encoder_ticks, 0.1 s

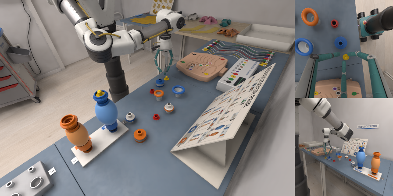R joints 55 9 -77 92 -125 98 119, 382 120 79, -1 -1 -100, -75 67 0, 29, tips 0 -21 199, 18 11 199, -18 10 199. Torso joints 471. Base. Camera 844 -484 540, -54 52 -67, 73 68 -6
2673,2150,1177,3098,630,3160,3398,29,0,-21,199,18,11,199,-18,10,199,471,0,0,2048

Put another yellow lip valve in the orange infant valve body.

2650,2102,1155,3033,596,3121,3394,29,0,-21,199,18,11,199,-18,10,199,471,0,0,2048
